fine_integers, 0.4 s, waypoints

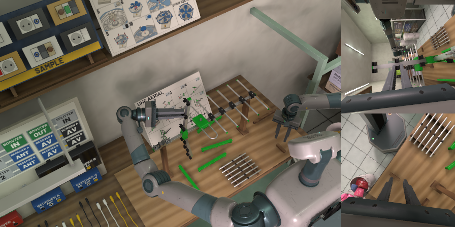R 426 -331 118, -2 6 -100, 88 47 1, 36. L 654 136 419, -43 -89 -13, 0 15 -99, 14. Base. Camera -243 660 1666, 57 -30 -77, -53 -85 -6
42645,-33097,11847,-15946,-26442,-675,3642,65358,13624,41920,-4070,-20994,18121,1444,0,0,0

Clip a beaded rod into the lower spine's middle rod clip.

40672,-22142,8677,-17583,-22757,-2832,3642,65495,13918,41391,-4144,-21101,18072,3445,-11,4,4
